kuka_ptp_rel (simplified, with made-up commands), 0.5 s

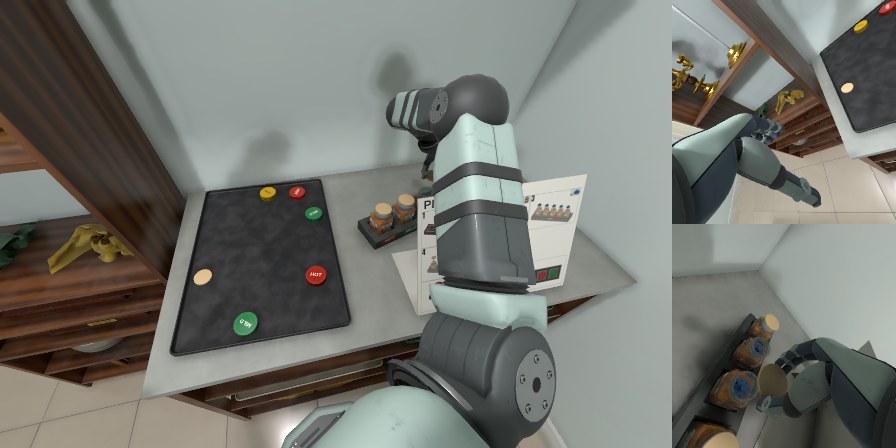R joints 133 36 -13 67 61 -30 35, 400 -645 178, 0 1 -100, -45 -89 -1, 42, tips 13 6 104, 20 61 106, 5 61 105, -8 35 50. L joints 170 54 55 137 73 -17 -11, 379 228 321, 0 0 -100, -100 0 0, 81, tips 13 10 103, 18 -89 104, 3 -89 105, -11 -90 102. Torso joints 709. Base. Head -39 49. Camera 115 -50 640, 51 -41 -75, -63 -78 0

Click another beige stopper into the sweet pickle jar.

R: PTP_REL {A1 -6.45, A2 2.43, A3 2.91, A4 -0.93, A5 -3.34, A6 3.13, A7 4.01}
R: GRIP(27.2)
L: PTP_REL {A1 0.08, A2 0.10, A3 0.01, A4 0.08, A5 0.05, A6 -0.03, A7 0.00}
